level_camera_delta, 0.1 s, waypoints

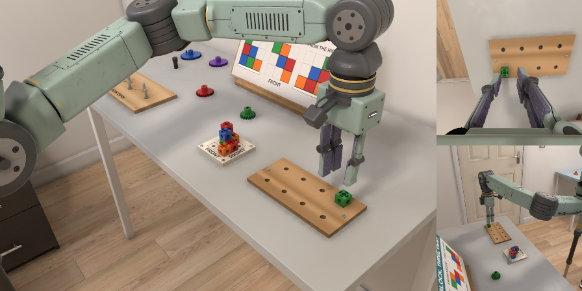R 172 396 508, -1 100 0, -56 -1 83, 31. Camera 475, -4 55 84, 100 8 0

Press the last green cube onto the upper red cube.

R506518494500500499500
